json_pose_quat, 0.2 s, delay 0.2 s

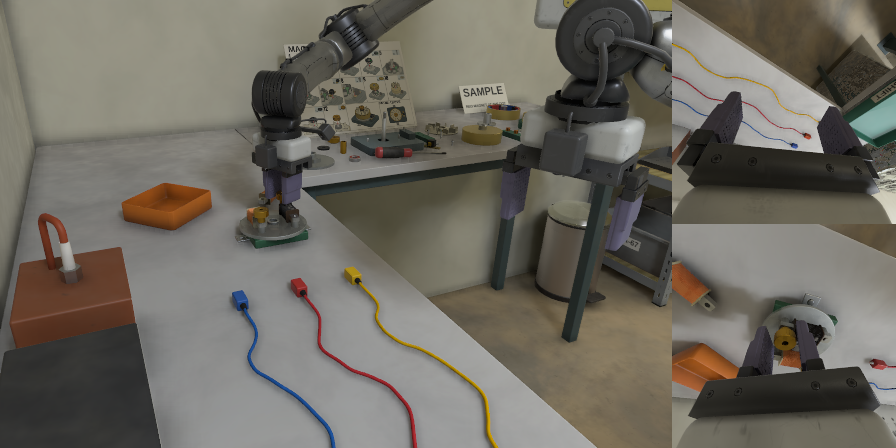R 367 -437 63, 0 0 -100, -7 100 0, 31. L 444 67 190, 0 0 -100, 0 100 0, 94. Base. Camera 958 225 396, -68 -61 -41, -67 74 1
{"right": {"position": [0.367, -0.437, 0.063], "rotation": [0.001, -0.036, 0.999, -0.001], "gripper": 0.031}, "left": {"position": [0.444, 0.067, 0.190], "rotation": [0.000, 0.000, 1.000, 0.000], "gripper": 0.094}, "base": [0.000, 0.000, 0.000]}

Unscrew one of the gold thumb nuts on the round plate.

{"right": {"rotation": [0.001, 0.415, 0.910, -0.001]}}
